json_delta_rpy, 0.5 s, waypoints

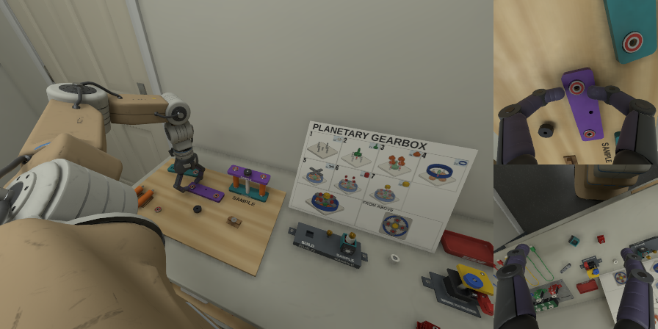R 337 -231 308, 0 0 -100, 0 100 0, 126, tips 0 -74 146, 0 74 147. L 273 590 25, 0 0 -100, 98 21 0, 28, tips 0 22 130, 0 -22 131. Base. Head 48 39. Camera 80 66 547, 52 58 -63, 75 -67 0

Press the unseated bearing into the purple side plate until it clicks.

{"right": {"position": {"x": 0.2, "y": -0.1, "z": -0.2}}, "left": {"position": {"x": 0.4, "y": 0.2, "z": -0.3}, "grip": 0.13, "thumb": {"thumb_x": 0.0, "thumb_y": -7.0, "thumb_z": 0.0}, "index": {"index_x": 0.0, "index_y": 5.0, "index_z": 0.0}}, "base": {"forward": 0.0, "left": 0.1, "turn_left": 0.0}}
